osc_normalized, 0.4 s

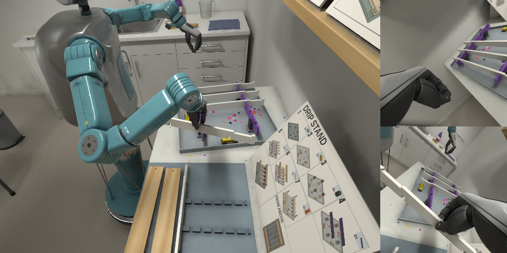R 379 -405 182, 0 -1 -100, 56 83 -1, 3, tips 15 38 125, 22 56 124, 5 56 126. L 483 158 212, 0 0 -100, -95 32 0, 0, tips 14 -42 123, 21 -50 125, 4 -49 124. Base. Camera 282 -989 675, 9 76 -65, 98 -19 -8

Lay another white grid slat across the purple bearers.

[0.336, 0.433, -0.004, 0.002, -0.002, 0.450, 1.00, 0.000, 0.000, 0.000, 0.000, 0.000, 0.000, 0.000, 0.000, 0.000, 0.000, 0.000, 0.000, 0.000, 0.000, 0.000, 1.00, 0.000, 0.000, 0.000, 0.000, 0.000, 0.000, 0.000, 0.000, 0.000, 0.000, 0.000, 0.000]
